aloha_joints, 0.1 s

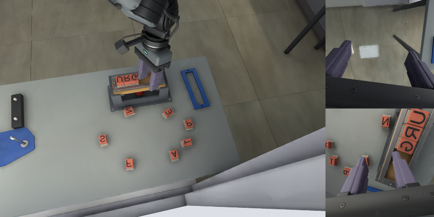R joints 50 68 -110 117 -37 -55 22, 263 -368 963, 21 -24 -95, -97 -20 -16, 44. L joints 78 28 -94 93 -71 -13 -57, 506 92 1130, 11 -13 -99, -49 -87 6, 94. Torso joints 682. Base. Camera 564 -507 1536, -33 22 -92, 45 89 5
[1.370, 0.489, -1.640, 1.615, -1.245, -0.225, -0.997, 1.00, 0.868, 1.182, -1.912, 2.046, -0.640, -0.952, 0.388, 0.46, 0.682, 0.000, 0.000, 0.000]

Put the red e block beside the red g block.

[1.370, 0.489, -1.640, 1.614, -1.246, -0.225, -0.997, 1.00, 0.881, 1.213, -1.995, 2.056, -0.347, -0.959, 0.029, 0.46, 0.682, 0.000, 0.000, 0.000]
